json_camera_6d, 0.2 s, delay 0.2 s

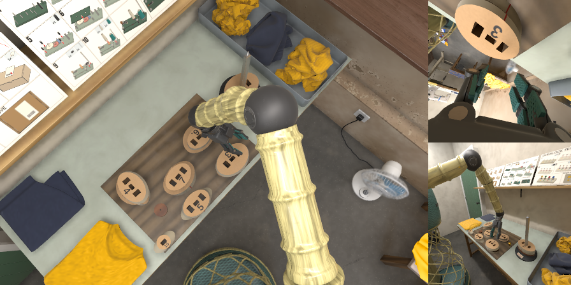R 96 6 1327, 63 42 66, 36 -90 23, 55. Base. Camera 1452, -1 -26 -97
{"arm": {"position": [0.096, 0.006, 1.327], "rotation": [-0.691, -0.094, 0.717, 0.361, -0.904, 0.230], "gripper": 0.055}, "base": [0.000, 0.000, 0.000]}

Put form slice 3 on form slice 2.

{"arm": {"position": [0.081, 0.054, 1.340], "rotation": [-0.543, -0.323, 0.775, 0.682, -0.708, 0.183], "gripper": 0.055}, "base": [0.000, 0.000, 0.000]}
